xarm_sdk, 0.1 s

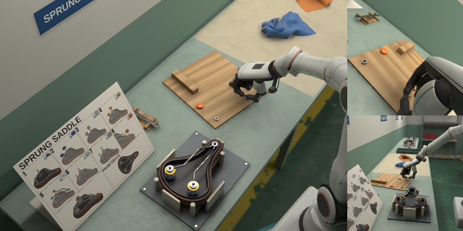R 574 -228 31, 3 2 -100, 99 15 4, 0, tips 24 51 154, 26 82 156, 9 62 95, -14 59 85, -30 58 77. Base. Camera 10 748 1256, 44 -45 -77, -72 -70 -1
arm.set_servo_cartesian([573.5, -228.2, 31.5, 177.9, -0.6, 98.5])
arm.set_gripper_position(0)
arm.move_thumb(24.4, 51.2, 153.8)
arm.move_index(25.6, 82.3, 155.9)
arm.move_middle(9.1, 62.5, 95.3)
arm.move_ring(-13.7, 58.8, 85.2)
arm.move_little(-30.1, 57.6, 76.8)
base.move(0.0, 0.0, 0.0)

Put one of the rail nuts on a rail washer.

arm.set_servo_cartesian([573.5, -227.7, 46.7, 177.9, -0.6, 98.5])
arm.move_thumb(24.5, 52.6, 153.2)
arm.move_index(25.7, 80.8, 155.4)
arm.move_middle(9.1, 62.5, 95.2)
arm.move_ring(-13.9, 58.8, 85.3)
arm.move_little(-29.6, 57.5, 76.6)
base.move(-0.2, 0.0, 0.0)
